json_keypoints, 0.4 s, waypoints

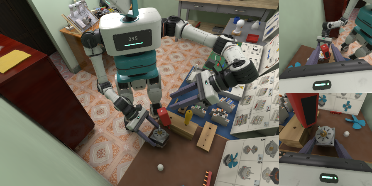R 551 40 36, 50 60 -63, 76 -65 0, 79. L 513 119 275, -20 -75 -63, -96 27 -1, 50. Base. Camera 863 -25 759, -66 1 -75, 13 99 -10
{"right": {"points": [490.7, -31.9, 110.9, 513.4, 71.5, 35.9, 588.6, 7.8, 35.6]}, "left": {"points": [538.1, 208.7, 350.8, 479.9, 128.5, 274.7, 547.1, 109.5, 275.4]}, "base": [0.0, 0.0, 0.000]}

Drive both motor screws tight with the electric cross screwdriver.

{"right": {"points": [490.2, -31.6, 115.8, 528.9, 59.4, 41.8, 573.6, 21.5, 41.8]}, "left": {"points": [537.8, 206.8, 344.4, 491.6, 125.0, 269.0, 510.0, 117.0, 269.1]}}
